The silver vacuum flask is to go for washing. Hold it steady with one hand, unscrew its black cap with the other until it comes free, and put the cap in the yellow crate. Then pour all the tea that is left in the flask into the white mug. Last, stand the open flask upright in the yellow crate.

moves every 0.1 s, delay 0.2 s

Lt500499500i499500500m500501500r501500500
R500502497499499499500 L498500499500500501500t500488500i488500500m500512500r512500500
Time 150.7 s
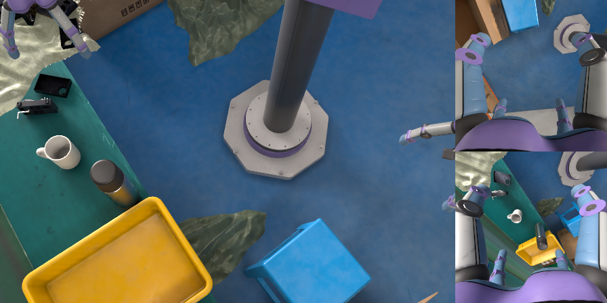C570 R402704397500600500571500430196t500390679i609500679m500609679r391500679 L618711319500600500406500534195t500610679i610500679m500390679r390500679

R501504492497498497500 L496500497499500503500i488500500m500512500r512500500
R502509482492497494500 L492501494499500506500t500490500i489500500m500511500r511500500
R504513471487495491500 L487501491498499510500t500494500i489500500m500511500r511500500
R505519460482494488500 L482501487497499513500t500495500i489500500m500511500r511500500
R506522451478495485500 L478500483497499517500t500495500i489500500m500511500r511500500
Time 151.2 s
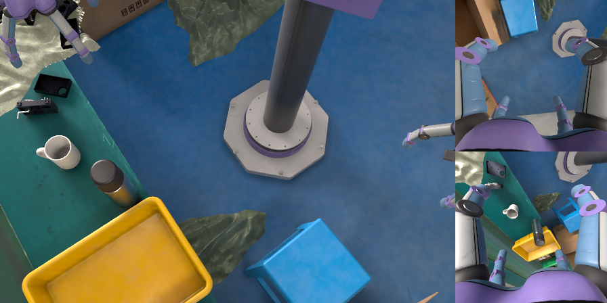C570 R403707391506599492573490433196t500390679i609500679m500609679r391500679 L615712317494600499406494534172t500596679i596500679m500404679r404500679

R505523446474497483500 L476500482496499519500t500493500i496500500m500504500r504500500
R505523446471499483500 L476499482496498519500t500492500i496500500m500504500r504500500
R503521451472503484500 L478498484496497518500t500501500i496500500m500504500r504500500
R501517458475506486500 L481497485497497516500t500491500i478500499m500522499r522500499
R500515463477507488500 L484498486497498515500t500497500i499500500m500501500r501500500
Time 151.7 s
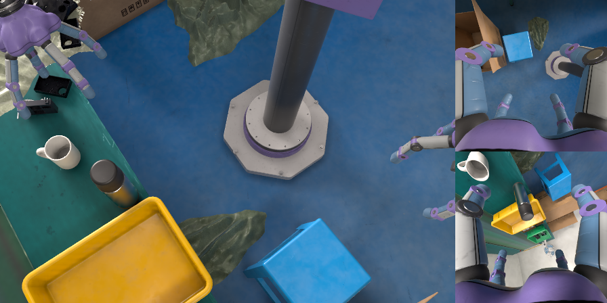C570 R407718364534582454568445452196t500390679i609500679m500610679r391500679 L602711308465593493411469533150t500586679i584500679m500416679r416500679

R498513471480509489500 L486498488497498514500t500497500i506500500m500494500r495500500
R496512477483510490500 L487498489498498512500
R497510480484511491500 L488497490498498511500
R496510482486511492500 L489497490498497511500r498500500
R496510486488512492500 L490497491498497511500
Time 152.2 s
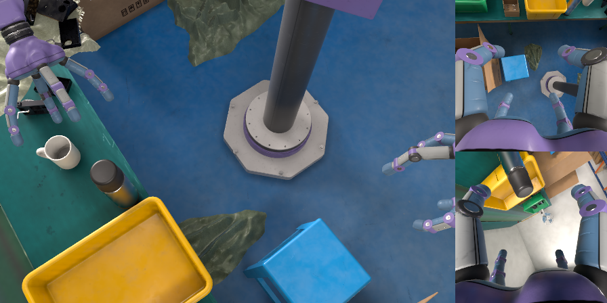C570 R407724347539553425548419468196t500390679i609500679m500610679r391500679 L594710302444582487419449531146t500583679i582500679m500418679r419500679

R496509488490513492500 L490497490498497511500
R496509490491513491500 L489497491498497511500
R495511491492514490500 L489496489498496513500
R494513493492517489500 L487495487498495516500
R493515495494517489500 L487495487498495517500
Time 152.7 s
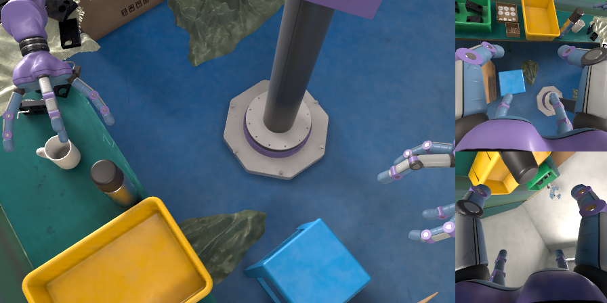C570 R404728340527532409529407476196t500390679i609500679m500610679r391500679 L587708297430568481429435528146t500583679i583500679m500417679r418500679

R493514498497515489500 L489495489498495516500
R494513500499514490500 L491495490498494515500
R493515501501514489500 L490495490499493515500
R494517502503514488500 L491494490499493515500
R495515502503511489500 L494495491499494513500
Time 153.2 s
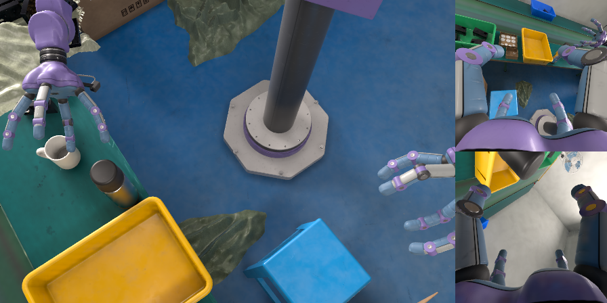C570 R399735338506522403503403478196t500390679i609500679m500610679r391500679 L581704290415545472448418524146t500583679i583500679m500417679r417500679

R498511501503507491500 L496496494499495510500
R499510500504505492500 L496497495499496508500
R499511499504504493500 L496497495500496507500
R499512498504504492500 L498497494500496508500
R500515497505503490500 L497497494500495509500
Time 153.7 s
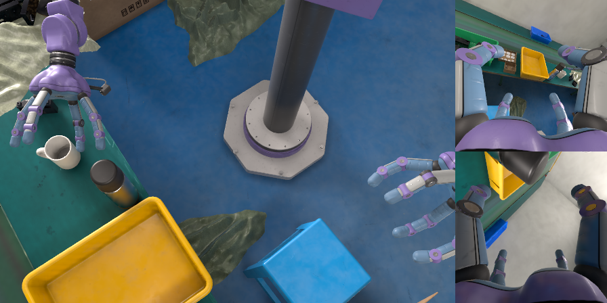C570 R397742339495528404482405474196t500390679i609500679m500610679r391500679 L578701286411528463463410521146t500583679i583500679m500417679r417500679

R502518495506501487500 L498496493500494510500
R505523495508499483500 L498496493501493511500
R510528496509496479500 L499496493501493511500
R516530496509493475500 L500496492501493511500
R519529496507490474500 L501495492501492512500
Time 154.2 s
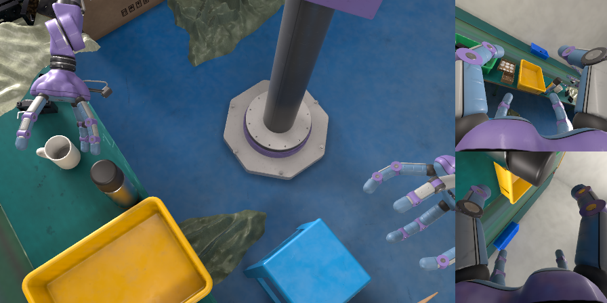C570 R395748340492535407467411469196t500390679i609500679m500610679r391500679 L577698283412513454477404517146t500583679i583500679m500417679r417500679

R519528497505487475500 L501495492502491512500
R517526498502486478500 L502496493503491511500
R513529501499484482500 L502497493503491511500
R511538505495482485500 L503496492504490512500
R511543506492481489500 L503496491505490513500
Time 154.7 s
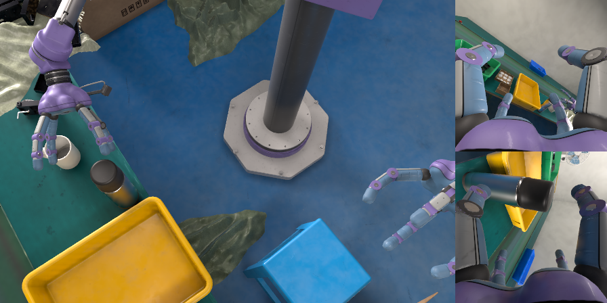C570 R403763339524541412444432453196t500390679i610500679m500610679r391500679 L578696278419497441495401511146t500583679i583500679m500417679r417500679

R509543507490483494500 L503497490506490514500
R507537507491488497500 L501498489508490514500
R505527506493493499500 L497499488510490513500
R503515504496496500500 L493500488512491513500
L489501490512494512500
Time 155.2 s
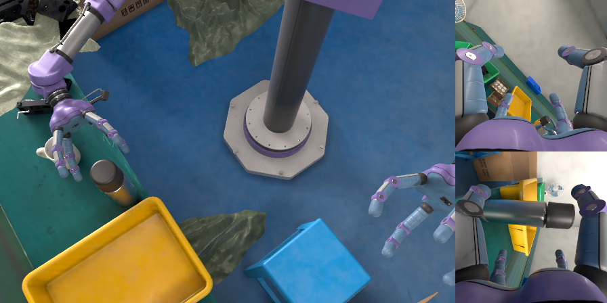C570 R409782342554522419449432448196t500390679i610500679m500610679r390500679 L580693272432487427517401502146t500583679i583500679m500417679r417500679

R499502500 L489501493509497508500
L493501495506498505500
L495501497504499503500
hold
hold
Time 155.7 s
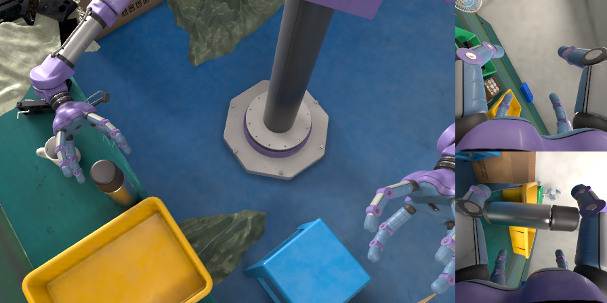C570 R410785343556520419450431448196t500390679i610500679m500610679r390500679 L576694268441490420533406487146t500583679i583500679m500417679r417500679

hold
R502501498t500511500i489500500m500489500r511500500
R505502494t500512500i488500500m500488500r512500500
R509504487t500510500i489500500m500489500r511500500
R513507481t500506500i489500500m500489500r511500500
R516508477t500505500i489500500m500489500r511500500
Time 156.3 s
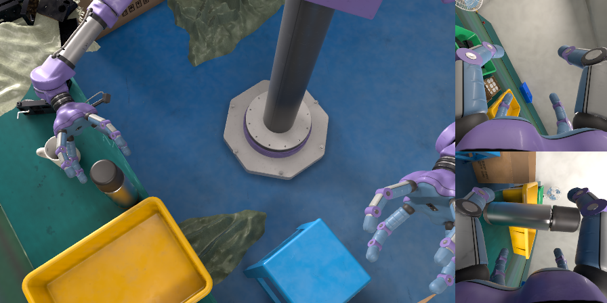C570 R411785342556520419450431448181t500400679i600500679m500600679r400500679 L576694268441490420534407487146t500583679i583500679m500417679r417500679

R516508476t500505500i489500500m500489500r511500500
R516507475t500507500i489500500m500489500r511500500
R517507475t500508500i489500500m500489500r511500500
R518507475t500508500i489500500m500489500r511500500
R517506476t500509500i489500500m500489500r511500500
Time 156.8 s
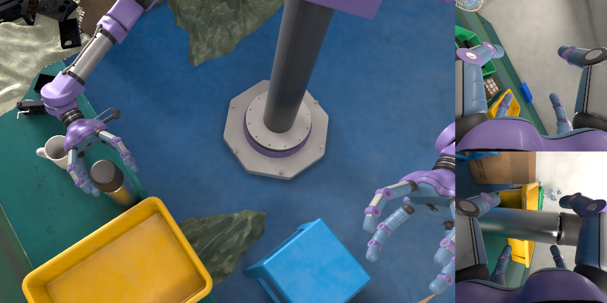C570 R419789330556520419450431448154t500410679i584500679m500584679r416500679 L576694268441490420534407487146t500583679i583500679m500417679r417500679

R516506477t500509500i489500500m500489500r511500500
R514505479t500509500i488500500m500488500r512500500
R511504485t500509500i488500500m500488500r512500500
R506503491t500510500i488500500m500488500r512500500
R503502496t500511500i487500500m500487500r513500500
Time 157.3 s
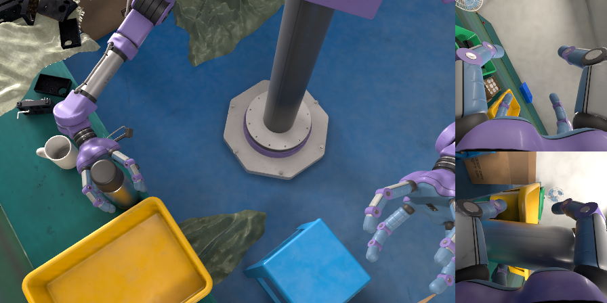C570 R427792318556520420450431448123t500424679i566500679m500566679r434500679 L576694268441490420534407487146t500583679i583500679m500417679r417500679

Rt500512500i487500500m500487500r513500500
Rt500513500i487500500m500487500r513500500
Rt500513499i487500499m500487499r513500499
Rt500513499i487500499m500487499r513500499
Rt500513500i487500500m500487500r513500500
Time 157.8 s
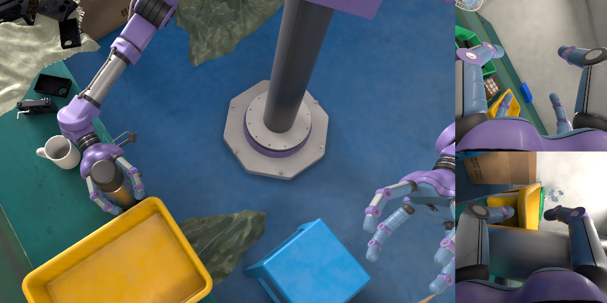C570 R429793315556521419450431448085t500443679i547500679m500547679r453500679 L576694268441490420534407487146t500583679i583500679m500417679r417500679

Rt500512500i488500500m500499500r508500500
Rt500512500i492500500m500504500r497500500
Rt500504498i493500496m500490496r510499495
Rt500513493i480501488m501469486r529498486
Rt500522487i468501478m501457475r542498475
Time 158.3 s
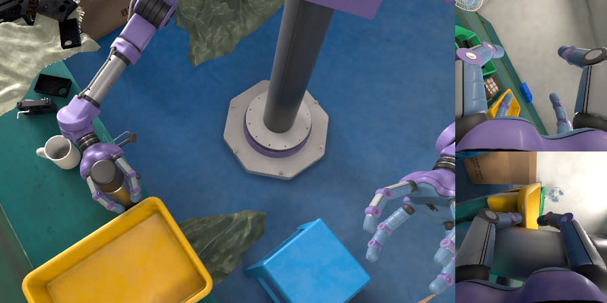C570 R429793315556520419450431448056t500461679i530500679m499536679r465502680 L576694268441490420534407487146t500583679i583500679m500417679r417500679

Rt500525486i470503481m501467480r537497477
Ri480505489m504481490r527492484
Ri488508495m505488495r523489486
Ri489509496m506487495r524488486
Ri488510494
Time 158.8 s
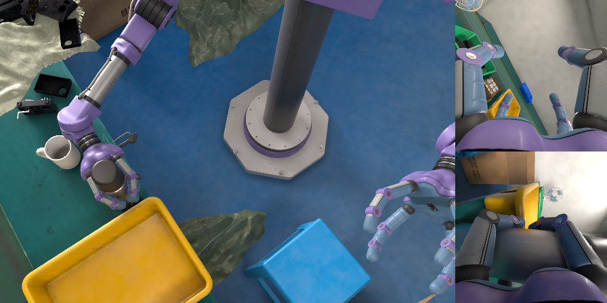C570 R430792314556519419449431449023t500470673i511495666m496512666r482506670 L576694268441490420534407487146t500583679i583500679m500417679r417500679

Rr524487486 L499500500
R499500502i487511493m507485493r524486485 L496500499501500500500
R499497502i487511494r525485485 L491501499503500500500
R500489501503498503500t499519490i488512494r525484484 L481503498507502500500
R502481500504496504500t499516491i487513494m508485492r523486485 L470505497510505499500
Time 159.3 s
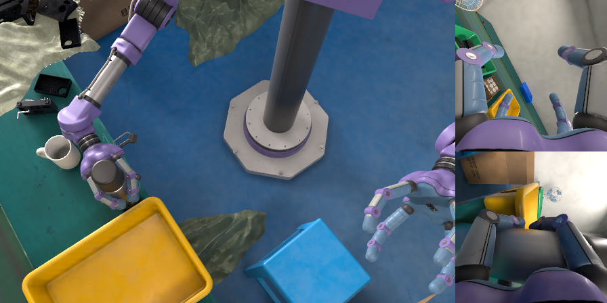C570 R430792315556519419449431449024t500470673i512495667m496514669r481506671 L575694268441490420534407486146t500583679i583500679m500417679r417500679

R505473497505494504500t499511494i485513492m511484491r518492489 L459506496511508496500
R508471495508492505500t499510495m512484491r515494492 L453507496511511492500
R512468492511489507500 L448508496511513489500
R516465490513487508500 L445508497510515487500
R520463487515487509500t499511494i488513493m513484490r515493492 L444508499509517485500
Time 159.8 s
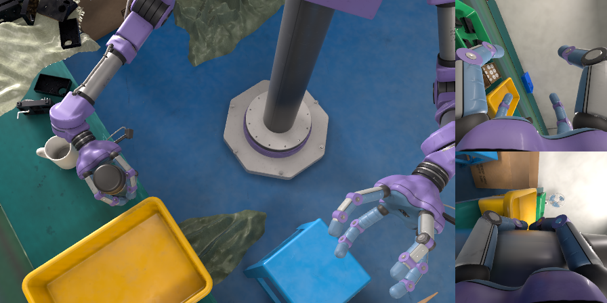C570 R432783314560527425457432441015t500478669i511496667m494512668r488498667 L558697266432507427526409468146t500583679i583500679m500417679r417500679

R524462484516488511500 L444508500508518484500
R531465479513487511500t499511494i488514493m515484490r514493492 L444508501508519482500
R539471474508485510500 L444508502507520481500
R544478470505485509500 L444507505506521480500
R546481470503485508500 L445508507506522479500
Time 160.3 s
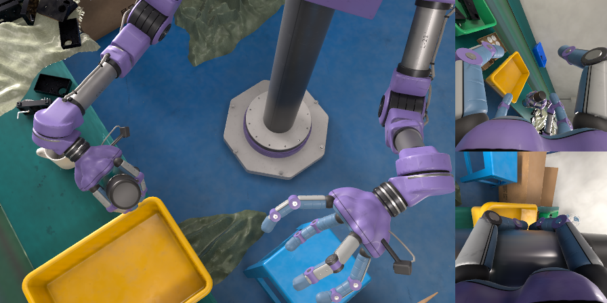C570 R444767308568552449482444419015t500478669i511496667m494512668r488498667 L527703266419536453489413452146t500583679i583500679m500417679r417500679

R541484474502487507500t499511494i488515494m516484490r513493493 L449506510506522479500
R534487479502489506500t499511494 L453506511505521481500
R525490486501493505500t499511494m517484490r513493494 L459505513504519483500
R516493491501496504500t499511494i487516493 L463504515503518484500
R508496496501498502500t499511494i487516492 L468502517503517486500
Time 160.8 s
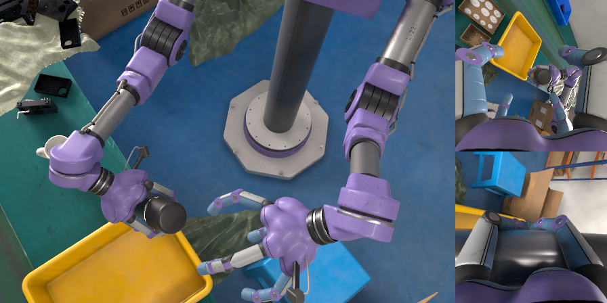C570 R466759294571563469509447416015t500478669i511496668m495512668r488498667 L498708272427568491441431459146t500583679i583500679m500417679r417500679

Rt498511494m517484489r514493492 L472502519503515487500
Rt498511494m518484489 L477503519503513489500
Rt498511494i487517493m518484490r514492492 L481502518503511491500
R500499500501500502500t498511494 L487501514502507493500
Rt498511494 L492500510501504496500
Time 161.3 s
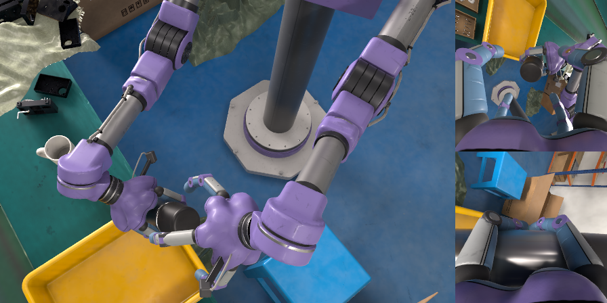C570 R470757292571564472514448416015t500478669i511496667m496512668r488499668 L482710282447584515416451478146t500583679i583500679m500417679r417500679

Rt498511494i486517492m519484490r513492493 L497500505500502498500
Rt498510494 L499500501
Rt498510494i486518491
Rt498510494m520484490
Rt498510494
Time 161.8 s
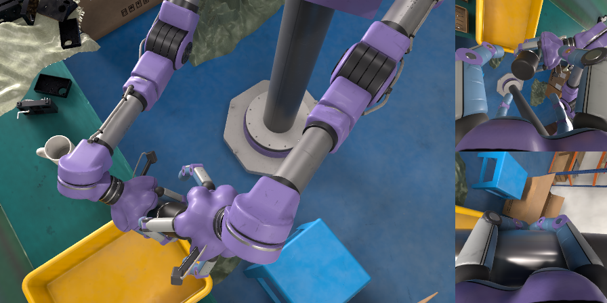C570 R471757292571565472515448416015t500478669i512496668m496512668r488499668 L479711287455587521411458484146t500583679i583500679m500417679r417500679

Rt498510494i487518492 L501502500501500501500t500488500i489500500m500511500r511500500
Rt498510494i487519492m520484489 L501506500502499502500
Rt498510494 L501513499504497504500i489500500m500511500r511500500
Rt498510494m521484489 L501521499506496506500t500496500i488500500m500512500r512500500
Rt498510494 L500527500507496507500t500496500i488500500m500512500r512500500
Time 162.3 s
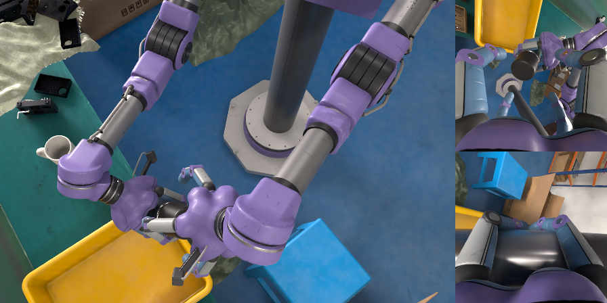C570 R470757292571565472515448416015t500478668i512497668m497513668r488499668 L479712287454586522411457483129t500573679i575500679m500425679r425500679

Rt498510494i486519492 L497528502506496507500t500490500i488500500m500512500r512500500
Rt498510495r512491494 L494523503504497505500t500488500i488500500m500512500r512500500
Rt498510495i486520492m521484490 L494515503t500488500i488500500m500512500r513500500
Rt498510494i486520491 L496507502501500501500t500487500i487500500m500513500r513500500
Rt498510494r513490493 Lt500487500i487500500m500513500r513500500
